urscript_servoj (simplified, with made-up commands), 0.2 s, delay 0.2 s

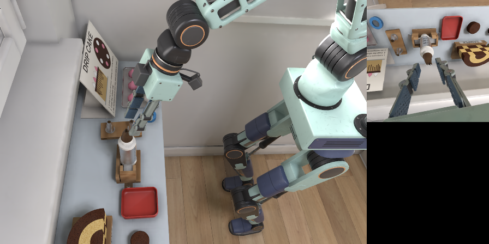R joints -22 21 -8 103 5 35 -3, 585 150 234, 36 9 -93, -25 97 0, 42. Torso joints 360. Camera 557 578 816, -13 -58 -80, -99 7 11
servoj([-0.3804, 0.3659, -0.1391, 1.7951, 0.0810, 0.6025, -0.0520])
rq_move(177)
set_torso([0.360])

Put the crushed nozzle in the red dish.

servoj([-0.3695, 0.4330, -0.1267, 1.7924, 0.0936, 0.5371, -0.0613])
rq_move(198)
